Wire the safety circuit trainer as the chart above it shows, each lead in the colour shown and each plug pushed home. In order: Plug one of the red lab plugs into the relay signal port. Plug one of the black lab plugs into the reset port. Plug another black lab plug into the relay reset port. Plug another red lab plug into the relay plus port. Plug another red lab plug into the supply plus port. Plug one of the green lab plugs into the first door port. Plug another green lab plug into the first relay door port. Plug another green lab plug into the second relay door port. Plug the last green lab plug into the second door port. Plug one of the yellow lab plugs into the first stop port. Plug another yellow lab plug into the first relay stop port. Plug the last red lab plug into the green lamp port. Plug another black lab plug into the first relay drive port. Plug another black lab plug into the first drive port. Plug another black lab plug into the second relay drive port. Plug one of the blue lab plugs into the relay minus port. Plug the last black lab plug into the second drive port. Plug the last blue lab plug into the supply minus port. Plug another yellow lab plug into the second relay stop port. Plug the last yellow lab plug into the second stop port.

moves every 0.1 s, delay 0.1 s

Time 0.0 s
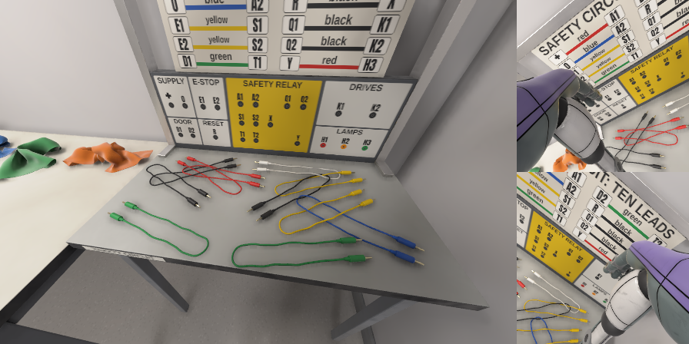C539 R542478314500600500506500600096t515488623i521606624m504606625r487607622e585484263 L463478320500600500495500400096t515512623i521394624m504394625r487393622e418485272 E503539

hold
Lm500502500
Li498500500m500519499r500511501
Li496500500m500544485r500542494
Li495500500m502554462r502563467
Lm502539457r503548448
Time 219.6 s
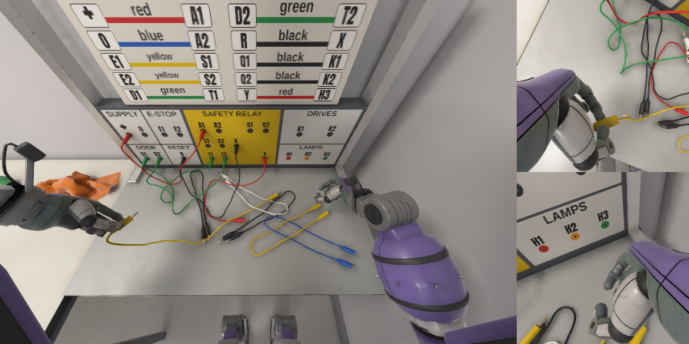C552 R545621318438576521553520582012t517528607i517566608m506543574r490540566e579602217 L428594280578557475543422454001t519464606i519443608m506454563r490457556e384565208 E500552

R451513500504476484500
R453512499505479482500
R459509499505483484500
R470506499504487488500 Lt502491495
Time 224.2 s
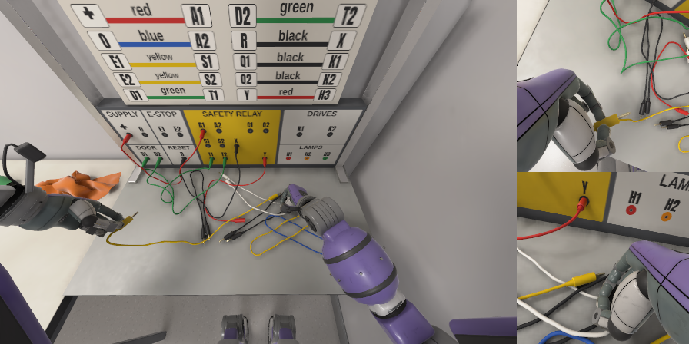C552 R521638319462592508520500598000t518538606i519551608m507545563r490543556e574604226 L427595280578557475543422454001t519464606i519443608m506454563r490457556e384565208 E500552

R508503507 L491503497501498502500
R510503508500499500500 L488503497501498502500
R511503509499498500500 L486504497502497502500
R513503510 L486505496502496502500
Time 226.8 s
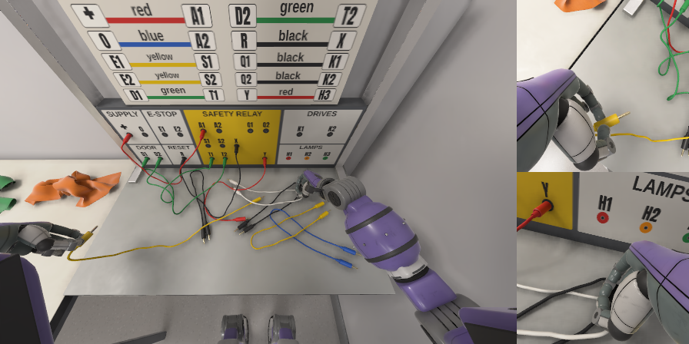C552 R536638332461592505511500599000t518538606i519551608m507545563r490543556e585598238 L404602273574567496559432456001t519465606i519443608m506454563r490457556e394571192 E500552

R505503503 L495502498
hold
hold
hold
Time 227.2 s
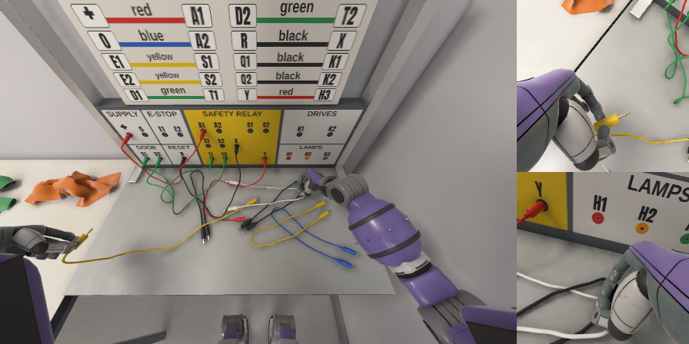C552 R538638334461592504510500600000t518538606i519551608m507545563r490543556e586597239 L402603273573568497560433457001t519465606i519443608m506454563r490457556e395571191 E500552

hold
hold
L500500502
hold
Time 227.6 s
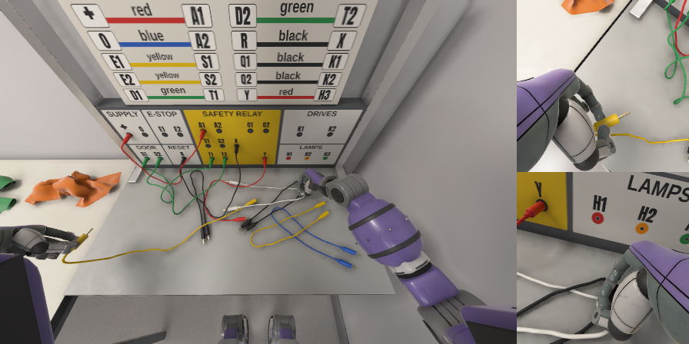C552 R538638334461592504510500600000t518538606i519551608m507545563r490543556e586597239 L402603273573568497560433457001t519465606i519443608m506454563r490457556e395571191 E500552

hold
L501500500
hold
hold
Rt502520486i504482485
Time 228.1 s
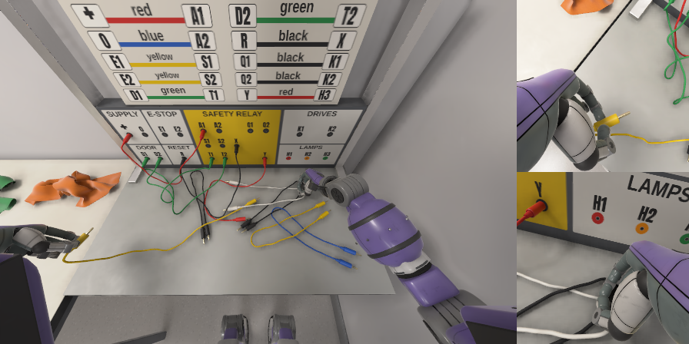C552 R538638334461592504510500600000t518538606i519551608m507545563r490543556e586597239 L402603273573568497560433457001t519465606i519443608m506454563r490457556e395571191 E500552

R501502500t501514491i502489491m500500502r500499503
Rt500502497i500502497m500499507r500497506
R501501500t499494501i498511500m500497509r500498506
R501493500t499492502i498511500m500499508r500499506
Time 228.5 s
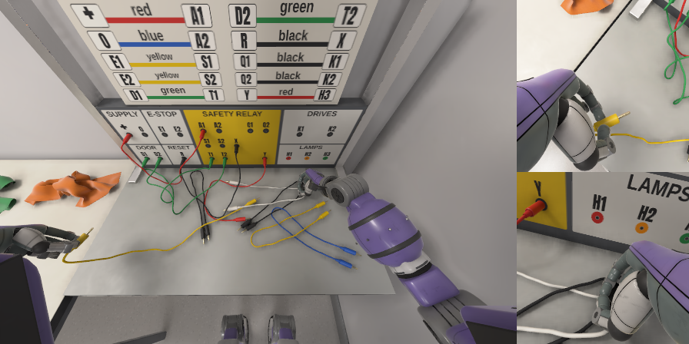C552 R538639333461592504510500600000t518539605i519553607m507544568r490541560e586597239 L402603273573568497560433457001t519465606i519443608m506454563r490457556e395571191 E500552

R500483500t499491503i498510502r500500505
R493476497500503500500t499496500i499504501
R486474491500507500500t500500499i500500501m499501501
R478480485500512500500i500499500
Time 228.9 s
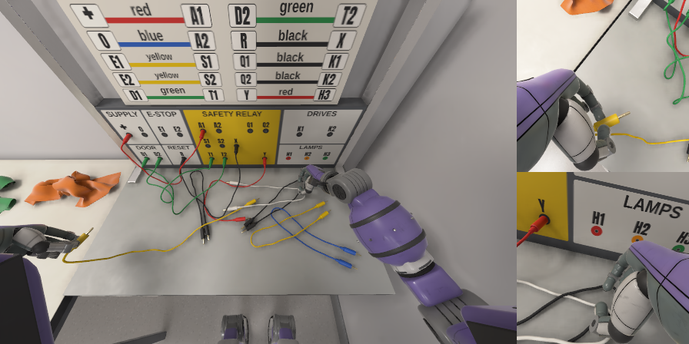C552 R535630332461592506515500599008t517530607i518564608m506543574r490540566e585598239 L402603273573568497560433457001t519465606i519443608m506454563r490457556e395571191 E500552

R472488482500515500500
R469494481500516500500t500501500i500499499
R469498481500517500500
R469501481500517500500e460513485
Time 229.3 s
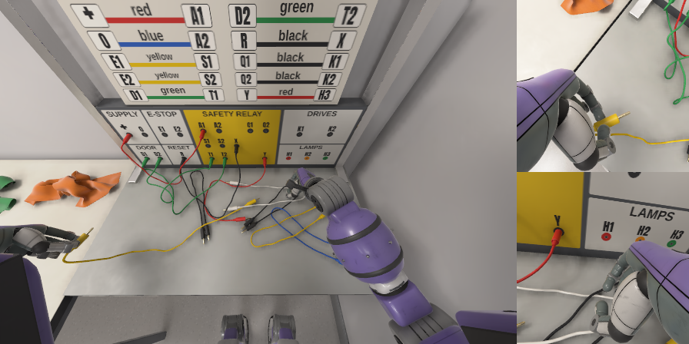C552 R523626324463592515538500593007t518532607i518563608m506544574r490540566e570605232 L402603273573568497560433457001t519465606i519443608m506454563r490457556e395571191 E500552

R469503480500516500500e467509488
R470506480500516500500e477505494 Lt502492496i501509495
R470508481500516500500e482503500
R475508485500513500500e487501503
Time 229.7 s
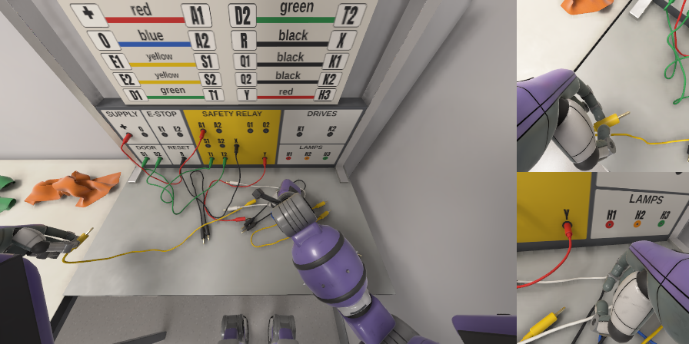C552 R510628316468592524559500580006t518532607i518563608m506544574r490540566e558608230 L402603273573568497560433457001t520465606i519443608m506454563r490457556e395571191 E500552

R482506489500509500500e490501504
R490504494500505500500e495501503
hold
hold
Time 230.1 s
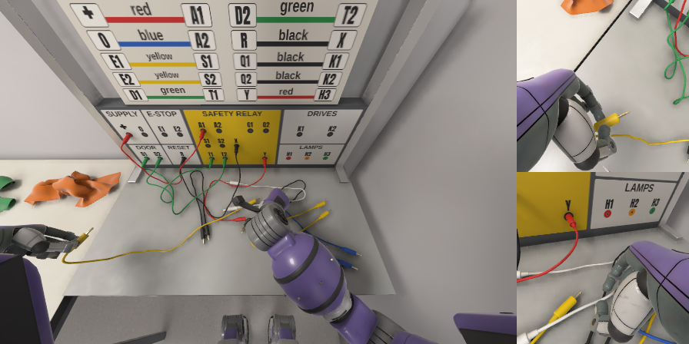C552 R505630313470591527566500575006t518532607i518563608m506544574r490540566e556608231 L402602273573568497560433457001t520465606i519443608m506454563r490457556e395571191 E500552

hold
hold
R497497500500494500500t500496500i500503500e511498507
R493494501500486501500
R487495503501479501500t500497500
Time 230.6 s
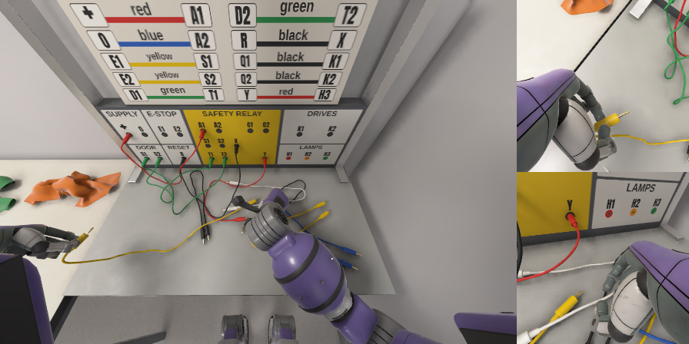C552 R505629313469591526564500577008t517531607i518563608m506544574r490540566e557608232 L402603273573568497560433457001t520465606i519443608m506454563r490457556e395571191 E500552

R482498502500474501500e522494515 L500500500
R478500502500471501500e523492520 Lt500491496
R476501503500470502500e521491523
R476502503500469502500
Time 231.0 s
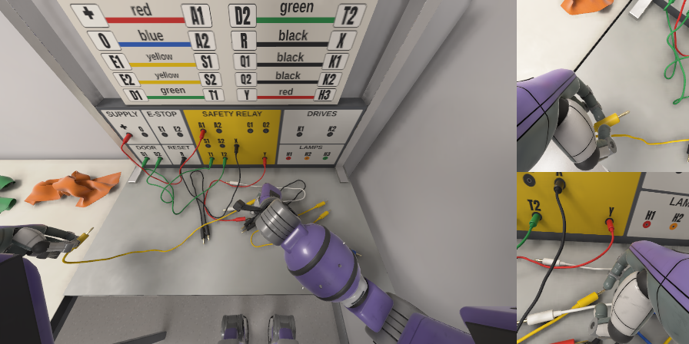C552 R496628314460591511527500596012t517528607i518566608m506544574r490540566e568604241 L402603273573568497560433457001t520465606i519443608m506454563r490457556e395571191 E500552

R478502503500471502500
R484501502500476502500
R488501502500481501500
R494501501500489501500
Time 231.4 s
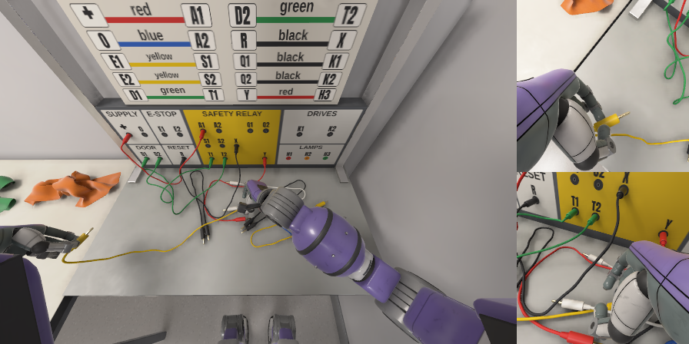C552 R488629314457590496492500600012t517528607i518566608m506544574r490540566e572601249 L402602273573568497560433457001t520465606i519443608m506454563r490457556e395571191 E500552

hold
hold
hold
R492504499495500498500t500503500i500497500
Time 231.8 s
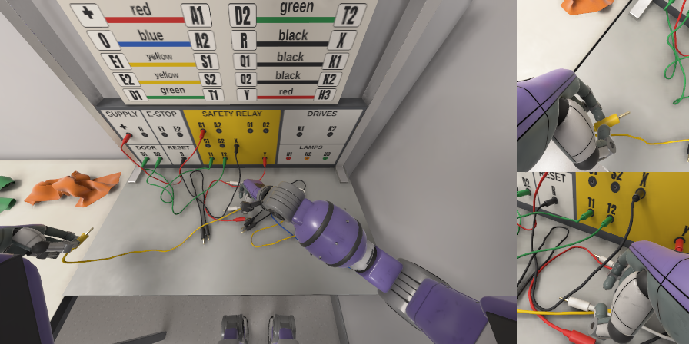C552 R486629314457590492482500598012t517528607i518566608m506544574r490540566e574599251 L402602273573568497560433457001t520465606i519443608m506454563r490457556e395571191 E500552

R484508498492500496500t500503499i500497499
R480513497493500496500t500502500i500498500
R480516497495501497500t500502499i500497499
R486517497497501498500t501506497i501494497m501500497r500500497
